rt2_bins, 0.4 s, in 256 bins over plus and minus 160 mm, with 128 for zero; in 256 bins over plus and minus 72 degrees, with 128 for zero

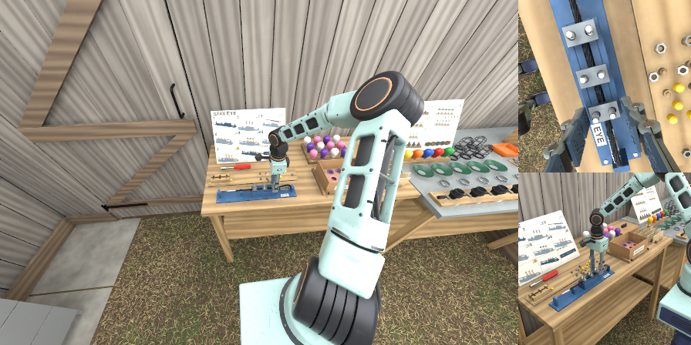R 525 -10 73, 1 1 -100, 100 -2 1, 43. Base. Camera 0 126 726, 68 -8 -73, -12 -99 0

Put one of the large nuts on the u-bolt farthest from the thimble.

0 128 128 142 128 128 128 176 128 128 128
